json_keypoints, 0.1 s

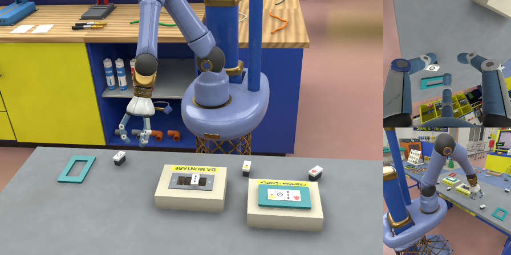R 445 -164 97, 41 -8 -91, 90 -11 42, 44, tips 0 -30 146, 26 15 146, -26 15 146. Base. Camera 1475 352 847, -81 -25 -53, -27 96 -6
{"arm": {"points": [395.0, -154.6, 206.0, 416.1, -160.3, 83.7, 473.5, -167.2, 110.6], "thumb": [0.0, -30.3, 146.4], "index": [25.6, 14.8, 146.1], "middle": [-25.8, 15.0, 146.3]}, "base": [0.0, 0.0, 0.000]}

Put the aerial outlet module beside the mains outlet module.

{"arm": {"points": [377.1, -193.1, 199.9, 396.3, -198.3, 77.3, 454.0, -207.7, 103.5], "thumb": [0.0, -30.3, 146.2], "index": [25.6, 14.9, 146.1], "middle": [-25.9, 15.0, 146.2]}}
